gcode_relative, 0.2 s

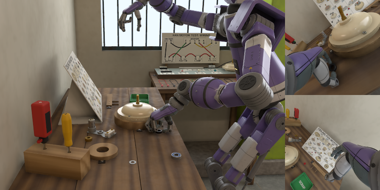R 522 -232 393, 0 0 -100, 97 26 0, 62, tips 15 8 125, 24 86 126, 6 85 125, -10 40 66. L 421 184 -4, 3 0 -100, -100 0 -3, 18, tips 17 -24 106, 17 -69 108, 6 -45 63, -10 -42 56. Base. Camera 575 1310 509, -7 -95 -29, -100 7 1

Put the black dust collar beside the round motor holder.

T1 G91 G1 X0.0 Y0.0 Z0.0 A0.0 B0.0 C0.0 S62.3
T2 G91 G1 X0.0 Y0.0 Z0.0 A0.0 B0.0 C0.0 S26.1
T2 M100 (thumb) -0.1 3.1 -0.2
T2 M100 (index) 0.0 -1.5 1.0
T2 M100 (middle) 0.0 2.0 5.3
T2 M100 (ring) 0.0 1.2 4.3
